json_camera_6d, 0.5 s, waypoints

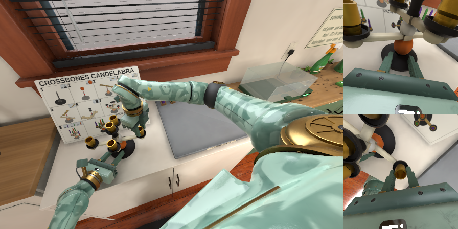R -134 67 538, -1 68 74, 39 -68 63, 30. L -244 168 558, 27 -48 84, 96 21 -19, 41. Base. Head -37 48. Camera 553, 0 -67 -74
{"right": {"position": [-0.134, 0.067, 0.538], "rotation": [-0.922, -0.291, 0.255, 0.387, -0.677, 0.626], "gripper": 0.030}, "left": {"position": [-0.244, 0.168, 0.558], "rotation": [0.085, -0.854, -0.513, 0.958, 0.211, -0.193], "gripper": 0.041}, "base": [0.000, 0.000, 0.000], "head": [-0.639, 0.833]}

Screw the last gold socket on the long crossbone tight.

{"right": {"position": [-0.135, 0.065, 0.539], "rotation": [-0.914, 0.292, -0.281, -0.405, -0.672, 0.620], "gripper": 0.039}, "left": {"position": [-0.243, 0.174, 0.565], "rotation": [0.093, -0.865, -0.494, 0.958, 0.213, -0.193], "gripper": 0.040}, "base": [0.000, 0.000, 0.000], "head": [-0.638, 0.834]}
